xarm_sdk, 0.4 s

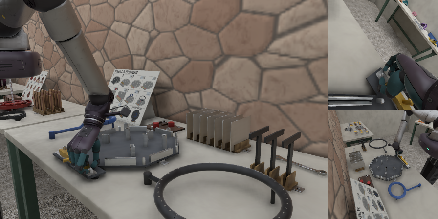R 253 -267 841, 0 0 -100, -70 -71 0, 10, tips 17 29 107, 18 65 108, 6 44 74, -10 40 66, -22 39 60. Base. Camera 157 -1024 1189, 41 89 -22, 91 -42 -2
arm.set_servo_cartesian([253.2, -267.2, 841.3, -179.9, 0.1, -44.6])
arm.set_gripper_position(87)
arm.move_thumb(17.0, 29.3, 106.6)
arm.move_index(17.6, 64.8, 108.3)
arm.move_middle(6.2, 43.6, 74.0)
arm.move_ring(-10.0, 40.1, 66.1)
arm.move_little(-21.6, 39.1, 59.6)
base.move(0.0, 0.0, 0.0)

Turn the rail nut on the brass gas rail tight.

arm.set_servo_cartesian([253.2, -267.1, 841.2, -180.0, 0.1, -43.7])
arm.set_gripper_position(38)
arm.move_thumb(18.0, 34.4, 106.6)
arm.move_index(18.6, 58.8, 108.3)
arm.move_middle(6.1, 43.7, 74.2)
arm.move_ring(-10.0, 40.5, 65.6)
arm.move_little(-21.4, 39.1, 59.7)
base.move(0.0, -0.1, 0.0)
